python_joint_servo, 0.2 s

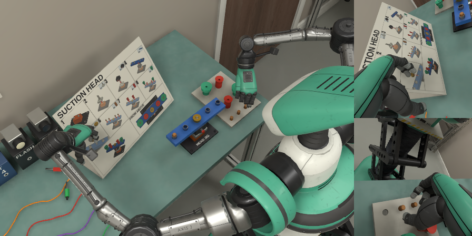R joints 102 58 -103 107 127 -84 -98, 373 -177 911, 0 0 -100, -78 63 0, 20, tips 15 23 125, 15 71 125, 7 43 74, -10 40 66, -21 39 60. L joints 65 61 -23 75 95 -99 -52, 520 419 1052, 1 0 -100, -51 86 0, 65, tips 15 -7 125, 24 -87 126, 7 -87 125, -10 -41 66, -21 -39 59. Torso joints 237. Base. Camera -102 610 2099, 41 -37 -83, -68 -74 -1
right.servo_j([1.774, 1.019, -1.791, 1.868, 2.209, -1.460, -1.707])
right.gripper.move(0.020)
right.move_thumb(0.015, 0.023, 0.125)
right.move_index(0.015, 0.071, 0.125)
right.move_middle(0.007, 0.043, 0.074)
right.move_ring(-0.010, 0.040, 0.066)
right.move_little(-0.021, 0.039, 0.060)
left.servo_j([1.127, 1.068, -0.393, 1.300, 1.651, -1.728, -0.901])
left.gripper.move(0.065)
left.move_thumb(0.015, -0.007, 0.125)
left.move_index(0.024, -0.087, 0.126)
left.move_middle(0.007, -0.087, 0.125)
left.move_ring(-0.010, -0.041, 0.066)
left.move_little(-0.021, -0.039, 0.059)
torso.move(0.237)
base.move(0.000, 0.000, 0.000)

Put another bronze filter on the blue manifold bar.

right.servo_j([1.753, 1.015, -1.797, 1.864, 2.194, -1.443, -1.715])
right.gripper.move(0.014)
right.move_thumb(0.015, 0.029, 0.125)
right.move_index(0.014, 0.066, 0.125)
left.servo_j([1.128, 1.067, -0.394, 1.299, 1.650, -1.727, -0.901])
left.move_middle(0.007, -0.086, 0.125)
